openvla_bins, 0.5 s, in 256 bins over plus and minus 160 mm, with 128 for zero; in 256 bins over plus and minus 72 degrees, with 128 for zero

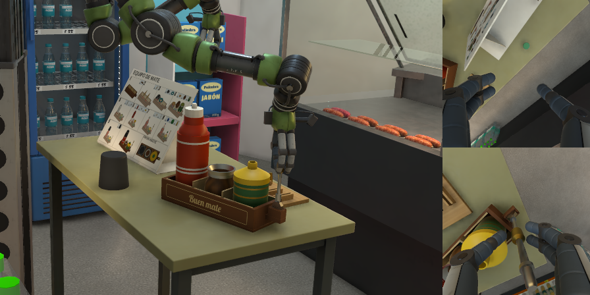R 146 44 1662, -3 99 15, 21 15 -96, 29, tips 0 -23 146, 12 22 147, -12 23 147. L -34 -297 2187, -5 96 27, 35 -24 91, 64, tips 0 41 146, 12 -40 147, -12 -40 147. Base. Camera 666, 5 -96 -28

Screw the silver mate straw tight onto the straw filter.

127 128 126 133 31 99 58 128 128 128 128 128 128 128 128 128 128 128 128 128 128 128 130 128 128 128 128 128 128 128 128 128 128 128 128
